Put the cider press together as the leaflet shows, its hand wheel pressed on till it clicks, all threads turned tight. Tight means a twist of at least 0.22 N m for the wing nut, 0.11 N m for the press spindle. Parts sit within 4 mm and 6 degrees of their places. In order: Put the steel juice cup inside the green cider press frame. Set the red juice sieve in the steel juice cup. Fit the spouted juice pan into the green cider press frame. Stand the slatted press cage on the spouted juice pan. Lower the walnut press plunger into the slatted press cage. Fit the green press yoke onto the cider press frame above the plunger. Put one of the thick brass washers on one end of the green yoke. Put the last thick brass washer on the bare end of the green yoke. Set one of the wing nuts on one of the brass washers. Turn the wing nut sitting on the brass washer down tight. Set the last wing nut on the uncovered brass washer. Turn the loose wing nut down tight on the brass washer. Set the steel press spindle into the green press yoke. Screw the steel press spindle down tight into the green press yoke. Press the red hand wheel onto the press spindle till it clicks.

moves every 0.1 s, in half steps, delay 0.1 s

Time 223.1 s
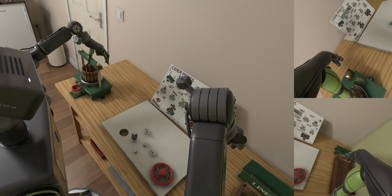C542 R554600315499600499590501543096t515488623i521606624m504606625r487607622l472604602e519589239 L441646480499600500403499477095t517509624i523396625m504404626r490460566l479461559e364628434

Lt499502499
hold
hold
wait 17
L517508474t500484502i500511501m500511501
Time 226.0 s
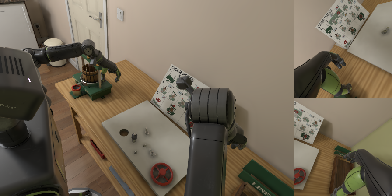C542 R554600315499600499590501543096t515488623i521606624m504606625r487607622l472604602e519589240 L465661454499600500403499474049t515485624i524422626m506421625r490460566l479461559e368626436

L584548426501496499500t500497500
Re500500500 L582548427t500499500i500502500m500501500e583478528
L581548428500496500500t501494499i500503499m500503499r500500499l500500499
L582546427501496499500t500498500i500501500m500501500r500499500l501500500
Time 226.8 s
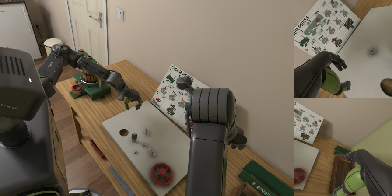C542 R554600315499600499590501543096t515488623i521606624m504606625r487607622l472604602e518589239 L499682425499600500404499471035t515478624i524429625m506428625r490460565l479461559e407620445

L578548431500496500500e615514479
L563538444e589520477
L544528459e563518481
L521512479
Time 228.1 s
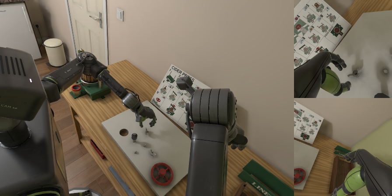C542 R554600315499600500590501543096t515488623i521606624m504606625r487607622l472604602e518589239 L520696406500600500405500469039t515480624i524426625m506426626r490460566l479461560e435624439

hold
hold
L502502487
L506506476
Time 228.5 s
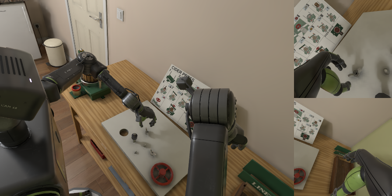C542 R554600315499600500590501543096t515488623i521606624m504606625r487607622l472604602e518589239 L520697407500600500405500469039t515480624i524426625m506426626r490460566l479461560e435624439

L509508474
L508512476
L504526486
L499538496
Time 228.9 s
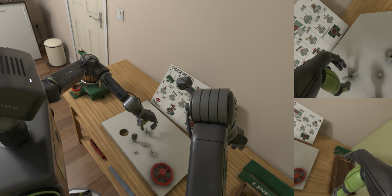C542 R554600315499600500590501543096t515488623i521606624m504606625r487607622l472604602e518589239 L522698402500600500405500469039t515480624i524426625m506426626r490460566l479461560e439626438

L497534500501500499500
L497518500
L497506500
hold
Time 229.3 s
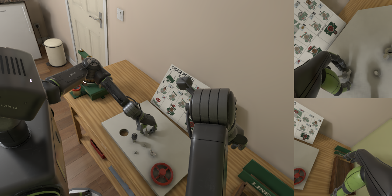C542 R554600315499600500590501543096t515488623i521606624m504606625r487607622l472604602e518589239 L522706401500600500405500469039t515480624i524426625m506426626r490460566l479461560e440630437

hold
Lt500496500i500504500m500506499
hold
Lt500496500i500504500m500505500
L499498499t500497500i500504500m500504500
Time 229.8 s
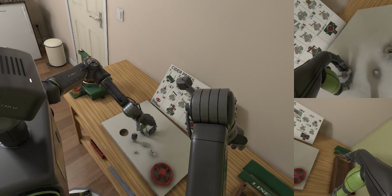C542 R554600315499600500590501543096t515488623i521606624m504606625r487607622l472604602e518589239 L522706401500600500405500469032t515477624i524429625m506430625r490460566l479461560e440630437

Lt500497500i500504500m500504500
Lt500497500i500504500m500505500
Lt500497500i500504500m500504500
Lt499497500i500504500m500504500
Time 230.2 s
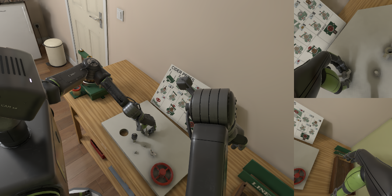C542 R554600315499600500590501543096t515488623i521606624m504606625r487607622l472604602e518589239 L522706401500600500405500469024t516474624i524434625m506436625r490460566l479461560e440630437

Lt499497500i500504500m500505500
Lt500502500i500504500
Li500504500m500502500
Li500505500m500499500
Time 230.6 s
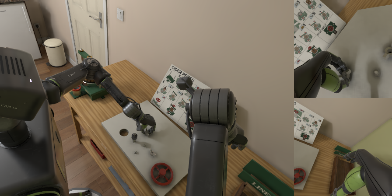C542 R554600315499600500590501543096t515488623i521606624m504606625r487607622l472604602e518589239 L522706401500600500405500469017t515471624i524438625m506440625r490460566l479461560e440630437

Li500505500
Li500505500
Lt500496499i499501499m500502499
Lt501491498i499502498m500505498r500500497l500500498
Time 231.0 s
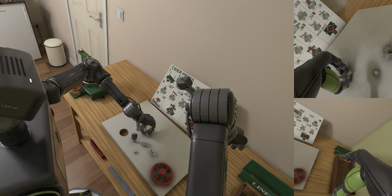C542 R554600315499600500590501543096t515488623i521606624m504606625r487607622l472604602e518589239 L522706401500600500405500469018t515474624i524444626m506439625r490460566l479461560e440630437

Ll501500497
Li500503499r500500497
Lt500492499i499504499m500504499r500500497l501499497
Lt500490498m500505498r500500497
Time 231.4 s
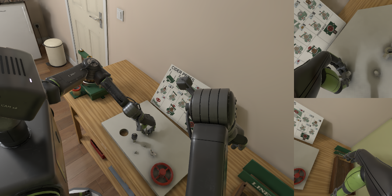C542 R554600315499600500590501543096t515488623i521606624m504606625r487607622l472604602e518589239 L522706401500600500405500469014t516471623i523444624m506441625r490460564l479461557e440630437

Li499504499r500500497l500500498
L499494501t500488497i499506498m499507497r500500497l500500498
L497478503l500500498
L493458504i499506498m499508497r500499497l500499498e490474506
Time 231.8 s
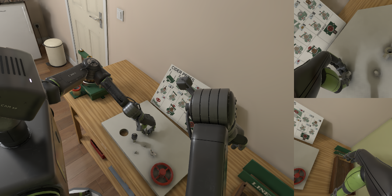C542 R554600315499600500590501543096t515488623i521606624m504606625r487607622l472604602e518589239 L522706401500600500405500469013t515471624i523444625m506442625r490460560l479460554e440630437

L476446521500496500500t500487497l500499498e471464515
L456444544500490500500e445468525
Re500502503 L437438561500488500500t500486496r499499499l500499499e420470528
L429428571500486500500t501485496i499506498e403468527
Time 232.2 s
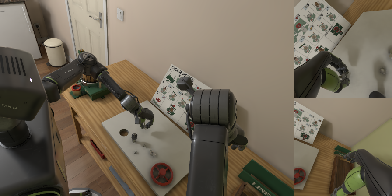C542 R554600315499600500590501543096t515488623i521606624m504606625r487607622l472604602e518589239 L518696406500600500406500466012t515471624i523445625m506442625r490459557l478459552e433624440

L425428575499484501500t501484495i499507498m500509496r500499499e400470520
L426428576499486501500r500498499
L426428576500486500500
L426430576500484500500
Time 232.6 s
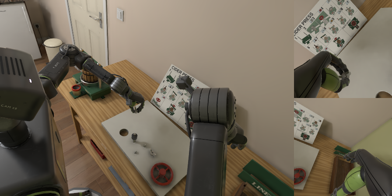C542 R554600315499600500590501543096t515488623i521606624m504606625r487607622l472604602e518589239 L502681422501600500410501456011t515470624i524445625m506442625r490458556l478458551e411618445

L425430575500484503500
L425430575500486503500
L423430576500486500500
L423432576500484500500
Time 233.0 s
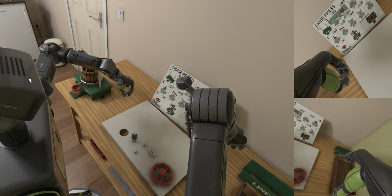C542 R554600315499600500590501543096t515488623i521606624m504606625r487607622l472604602e518589239 L487666439500600500416500446011t515470624i524445625m506442625r490457556l478458551e390619443

L423434576501484501500
L423434576501486501500
L420436576500486500500
L418440576500484500500
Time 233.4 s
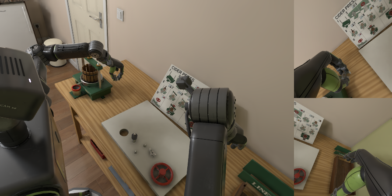C542 R554600315499600500590501543096t515488623i521606624m504606625r487607622l472604602e518589239 L470652456501600500423501437011t515470624i524445625m506442625r490457556l478458551e376623439

L413448574501484501500
L409454575501486501500
L409462578501484501500
L409470578500484500500e485516489
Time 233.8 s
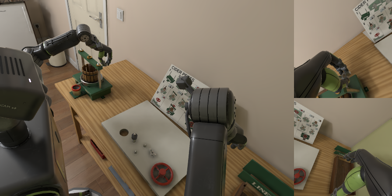C542 R554600315499600499590501543096t515488623i521606624m504606625r487607622l472604602e518589240 L454642471501600500429501429011t515470624i524445625m506442625r490457556l478458551e368626436

L406478581500482500500e491518492
L407486582501482501500
L409492584501482501500
L407498582501482501500
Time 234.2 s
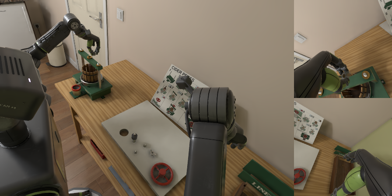C542 R554600315499600499590501543096t515488623i521606624m504606625r487607622l472604602e518589240 L434636489501600500439500421011t515470624i524445625m506442625r490457556l478458551e365629434

L409500584501484501500
L412504581501486501500
L430504565503490500500
L449504548503494500500t500485495i498506497m500510495
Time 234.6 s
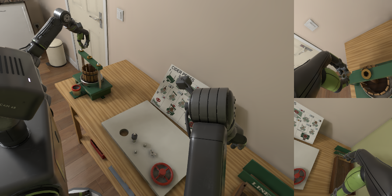C542 R554600315499600499590501543096t515488623i521606624m504606625r487607622l472604602e518589239 L414637508500600499449499414011t515470624i524445625m506442625r490457556l478458551e366627434

L474504525
L493504507
L500506497
L500506497
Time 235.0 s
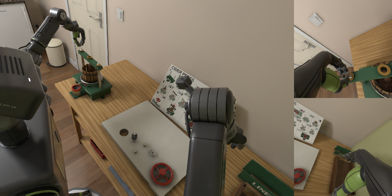C542 R554600315499600499590501543096t515488623i521606624m504606625r487607622l472604602e518589239 L405639517500600500452500412012t515470624i523445625m507442625r490457556l478458551e367626435

hold
L500498497
hold
hold
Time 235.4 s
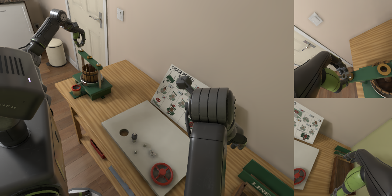C542 R554600315499600499590501543096t515488623i521606624m504606625r487607622l472604602e518589239 L405640517500600500452500412012t515470624i523445625m507442625r490457556l478458551e366627435

Li499505498m499510495
hold
L500496494
L499494493
hold
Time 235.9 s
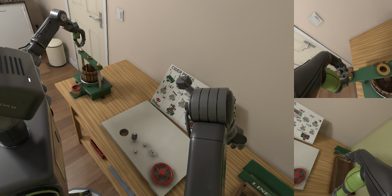C542 R554600315499600499590501543096t515488623i521606624m504606625r487607622l472604602e518589239 L405640517500600500452500412012t515470624i523445625m506442625r490457556l478458551e366627435

hold
hold
L504506504t501478492i498508497m499513493
L506512510t502477492m499514493
L505512506t502477492i498509497
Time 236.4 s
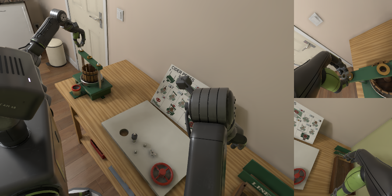C542 R554600315499600499590501543096t515488623i521606624m504606625r487607622l472604602e518589239 L405641517500600500452500412011t515470624i523445625m506442625r490457556l478458551e366627435

L503510500
hold
hold
hold
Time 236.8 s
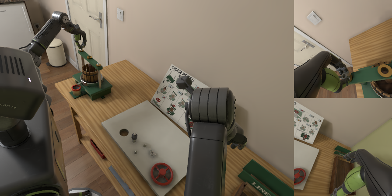C542 R554600315499600499590501543096t515488623i521606624m504606625r487607622l472604602e518589239 L406643519500600500452500412011t515470624i523445625m506442625r490457556l478458551e366627435

L499498496500502500500
L499500496500510500500
L499500499500516500500
L500500497501518499500
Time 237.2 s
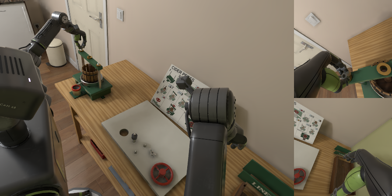C542 R554600315499600499590501543096t515488623i521606624m504606625r487607622l472604602e518589239 L406644518500600500448500415011t515470624i523445625m506442625r490457556l478458551e366627435

L500500497501518499500
L499502496500516500500
L502500496500518500500
L500502497500518500500
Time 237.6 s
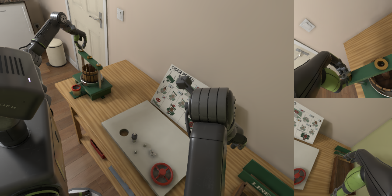C542 R554600315499600499590501543096t515488623i521606624m504606625r487607622l472604602e518589239 L406645518500600500439500421011t515470624i523445625m506442625r490457556l478458551e367626435

L500502497500516500500
L499502496500516500500t501476492i499508497
L499500496501518499500
L502500496501518499500
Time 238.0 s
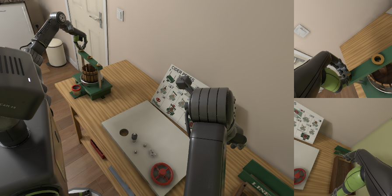C542 R554600315499600499590501543096t515488623i521606624m504606625r487607622l472604602e518589239 L406646518500600500429500430011t515470624i523446625m506443625r490457556l478458551e368625436

L502500496500514500500
Li498507497m499514492
hold
L500500497
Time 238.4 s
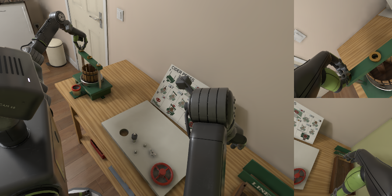C542 R554600315499600499590501543096t515488623i521606624m504606625r487607622l472604602e518589239 L406646518500600500423500437010t515469624i524446625m506443625r490457556l478458551e370624437

hold
L500496497
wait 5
Lt499477491i499506497
hold
Lt499483494i499504498m500510495
Lt500495499i499501500m500503499
Lt500502500i500498501m500499500
Lt500503500i500496500m500497500
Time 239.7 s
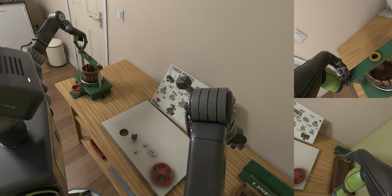C542 R554600315499600499590501543096t515488623i521606624m504606625r487607622l472604602e518589239 L406646518500600500423500437012t515470624i524446625m505442625r490457556l478458551e370624437

Lt500505500i500493500m500495500
Lt500516500i500478500m500481500r500501502l500500503
Lm501484500r500502506l501502505
Lt500507500i500487500m501489500r500501504l500501503
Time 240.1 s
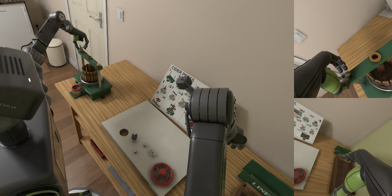C542 R554600315499600499590501543096t515488623i521606624m504606625r487607622l472604602e518589239 L406646518500600500423500437037t515481624i524431625m505429625r490458557l478458553e370624437

Lr500501506l501502504
Lt500498500r500501505
L497496505500498500500l501501503
L494492535500488500500t500499500l500500502
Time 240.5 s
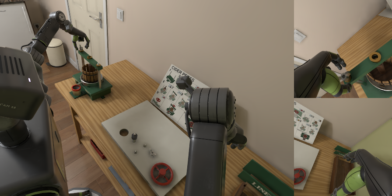C542 R554600315499600499590501543096t515488623i521606624m504606625r487607622l472604602e518589239 L406646518500600500423500437047t515485624i524423625m506423625r490460565l479461558e370624437

L498490561500478500500r500500501
L521494554501474501500
L543496534501474501500
L547496501501476501500
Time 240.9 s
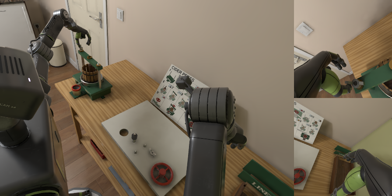C542 R554600315499600499590501543096t515488623i521606624m504606625r487607622l472604602e518589239 L408645529500600500433500425049t514487624i524423625m506423625r490460566l479461559e381618441

L540496473501476501500t502496500
L516496451500476500500t503496500
L488498441500474500500t505497500
L457500455500482500500t505501501
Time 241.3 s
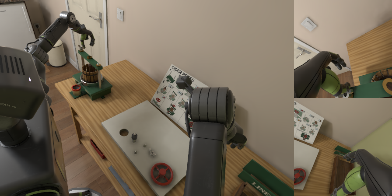C542 R554600315499600499590501543096t515488623i521606624m504606625r487607622l472604602e518589239 L414645523500600500447500415042t513480624i524423625m506423625r490460566l479461559e375622439

L439498482
L444498518t501504501
L463500546t498503500
L501500555500500500500t496503500
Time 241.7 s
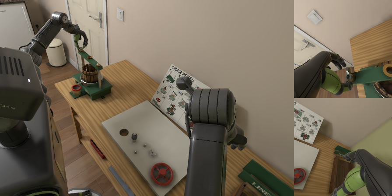C542 R554600315499600500590501543096t515488623i521606624m504606625r487607622l472604602e518589239 L404645522500600500452500412045t520483625i524423625m506423625r490460566l479461559e367625435

L534498547
L556496517t496497499
L560496484
L538496456t501494500
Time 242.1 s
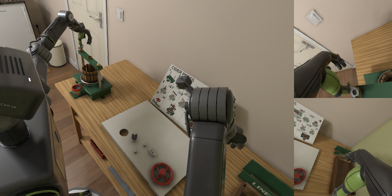C542 R554600316499600499590501543096t515488623i521606624m504606625r487607622l472604602e518589239 L410645530500600500452500412049t511487624i524423625m506423625r490460566l479461559e379620440

L510496435t505496500
L475496442t506499501
L445498466t505503500e460524476
L440500502t502504500
